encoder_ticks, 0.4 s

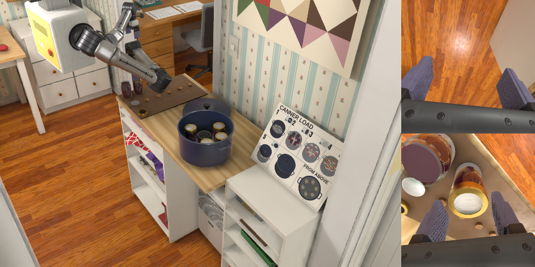R joints 47 27 -76 119 -127 102 126, 357 -58 968, 0 0 -100, 67 74 -1, 64. L joints 46 -10 33 79 -33 -114 -33, 595 338 1024, 0 0 -100, 0 -100 0, 94. Torso joints 551. Base. Camera -654 -1792 2083, 52 60 -62, 76 -66 0
2579,2353,1187,3406,603,3204,3479,64,2574,1934,2424,2949,1675,754,1676,94,551,0,0,2048

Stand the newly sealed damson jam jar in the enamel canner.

2665,2367,1090,3405,653,3129,2977,64,2574,1933,2424,2949,1675,755,1676,94,551,0,0,2048
